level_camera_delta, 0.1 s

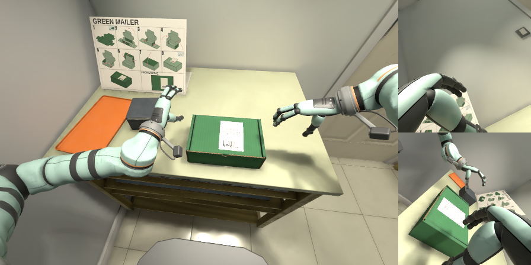R 244 356 287, -16 99 7, -92 -17 36, 70, tips 13 -2 105, 18 81 106, 4 81 106. L -66 341 373, 43 51 75, 5 81 -58, 70, tips 13 2 105, 18 -80 105, 4 -81 105. Base. Head 7 43. Camera 1329, -2 79 61, 100 2 0

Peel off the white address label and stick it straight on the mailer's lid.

done
